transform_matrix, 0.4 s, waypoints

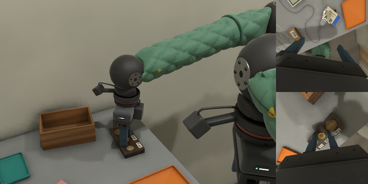R 964 -197 28, 3 0 -100, 0 -100 0, 36. L 707 142 235, 0 0 -100, 0 -100 0, 110. Camera 803 497 619, 15 -84 -53, -98 -18 1
right matrix: 0.999 -0.002 0.032 0.964 -0.002 -1.000 0.000 -0.197 0.032 0.000 -0.999 0.028; gripper: 0.036
left matrix: 1.000 0.000 -0.002 0.707 0.000 -1.000 0.002 0.142 -0.002 -0.002 -1.000 0.235; gripper: 0.110

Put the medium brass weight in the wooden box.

right matrix: 0.999 -0.002 0.032 0.964 -0.002 -1.000 -0.002 -0.198 0.032 0.002 -0.999 0.034; gripper: 0.000
left matrix: 1.000 0.000 -0.001 0.707 0.000 -1.000 0.002 0.142 -0.001 -0.002 -1.000 0.235
